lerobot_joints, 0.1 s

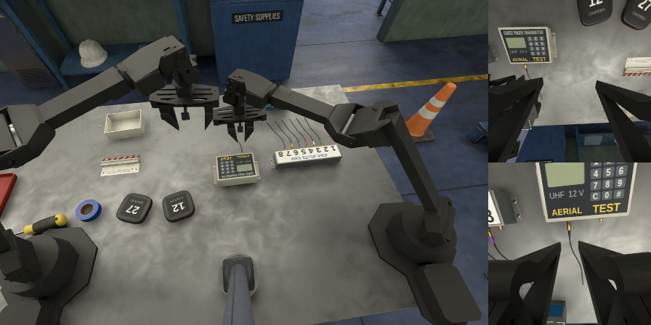R joints 52 46 46 2 92 51, 385 -34 79, -7 -3 -100, -3 100 -3, 22. L joints 55 23 63 -3 95 53, 340 95 200, 4 4 -100, 3 100 4, 66. Camera -90 -6 656, 55 -4 -83, -8 -100 0
{"right_j1.pos": 52.4, "right_j2.pos": 46.2, "right_j3.pos": 45.9, "right_j4.pos": 2.3, "right_j5.pos": 91.8, "right_j6.pos": 50.5, "right_grip.pos": 33, "left_j1.pos": 54.6, "left_j2.pos": 22.7, "left_j3.pos": 63.2, "left_j4.pos": -2.9, "left_j5.pos": 94.8, "left_j6.pos": 52.8, "left_grip.pos": 100}

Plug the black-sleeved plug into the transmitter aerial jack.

{"right_j1.pos": 51.5, "right_j2.pos": 49.7, "right_j3.pos": 34.2, "right_j4.pos": 2.3, "right_j5.pos": 100.1, "right_j6.pos": 50.5, "right_grip.pos": 33, "left_j1.pos": 54.6, "left_j2.pos": 22.7, "left_j3.pos": 63.2, "left_j4.pos": -2.9, "left_j5.pos": 94.8, "left_j6.pos": 52.8, "left_grip.pos": 100}
